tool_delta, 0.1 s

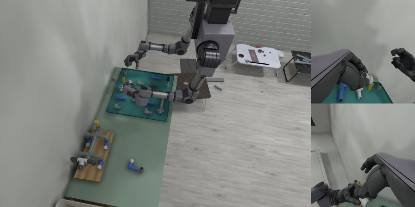R -143 1128 1133, 8 13 -99, -83 -54 -14, 55, tips 15 12 124, 24 82 125, 5 81 125, -11 40 66, -27 38 59. L -165 1210 1028, -3 41 91, 99 17 -4, 12, tips 14 -29 125, 21 -56 126, 5 -56 125, -12 -43 56, -28 -40 51. Base. Camera 1428, 2 82 57, 100 -3 0

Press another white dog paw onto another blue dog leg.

R488507486495506529499t500500500i500500500r500500500l500500499 L531493507503518498488t503478493i499514495m500509496r500500500l500501501 B500500500
